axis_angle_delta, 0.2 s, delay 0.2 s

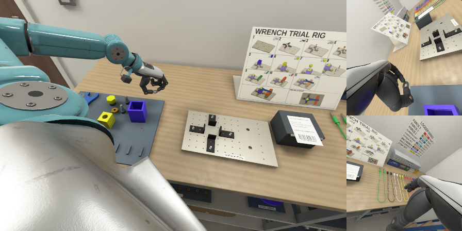R 537 -279 345, 0 1 -100, 100 0 0, 96, tips 15 -12 123, 21 106 124, 4 106 125. L 361 473 94, -1 1 -100, -97 23 1, 8, tips 18 -30 107, 18 -62 108, 6 -45 64. Base. Head 50 50. Camera 106 59 516, 42 49 -76, 76 -65 0

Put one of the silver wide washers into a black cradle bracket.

right position: 0.0 0.0 0.0; thumb: 0.0 0.0 0.0; middle: 0.0 0.0 0.0
left position: 6.7 -10.0 0.0; rotation: -0.02 -0.02 -1.00 11.5; gripper: 0.0; thumb: 0.0 -0.2 -0.2; index: 0.1 0.4 -0.2; middle: 0.0 0.0 0.0
base: 0.0 0.0 0.0
head: -0.1 0.0
